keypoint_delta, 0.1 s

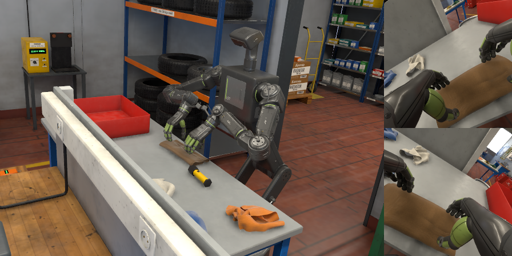R -20 761 1841, 10 98 -15, -82 -1 -57, 64, tips 15 7 124, 21 86 125, 4 86 125, -13 87 122, -27 89 109. L 69 760 1723, -10 99 14, 82 0 57, 65, tips 15 -7 124, 21 -87 125, 4 -87 125, -13 -87 121, -27 -89 109. Base. Camera 1670, 3 36 93, 100 -8 0

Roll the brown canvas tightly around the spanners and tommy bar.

R497500498497500498504500503t500500500i500500500m500500500r500500500l500500500 L497500498497500498504500503t500500500i500500500m500500500r500500500l500501500 B499500500
